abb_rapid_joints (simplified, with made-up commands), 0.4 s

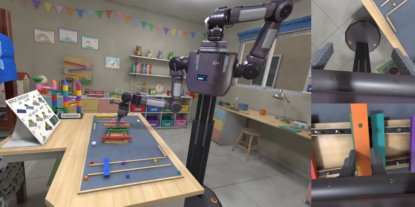R joints -3 -6 57 107 2 -85 -8, 289 -556 90, 15 -21 -97, -79 -61 1, 25. L joints 164 13 -124 110 -50 63 -172, 374 27 523, 0 0 -100, 0 -100 0, 110. Torso joints 832. Base. Camera 1144 97 484, -90 -39 -20, -41 91 10
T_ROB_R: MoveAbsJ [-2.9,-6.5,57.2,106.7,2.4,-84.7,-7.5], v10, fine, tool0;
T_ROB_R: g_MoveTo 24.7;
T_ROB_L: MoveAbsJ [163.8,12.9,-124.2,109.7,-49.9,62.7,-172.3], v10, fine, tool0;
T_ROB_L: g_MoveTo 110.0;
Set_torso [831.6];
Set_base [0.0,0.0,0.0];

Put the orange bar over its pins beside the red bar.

T_ROB_R: MoveAbsJ [-7.0,-2.8,39.3,105.7,8.9,-83.4,3.8], v300, fine, tool0;
T_ROB_R: g_MoveTo 0.0;
T_ROB_L: MoveAbsJ [163.8,12.9,-124.1,109.7,-49.9,62.6,-172.2], v10, fine, tool0;
Set_base [0.2,0.0,0.0];
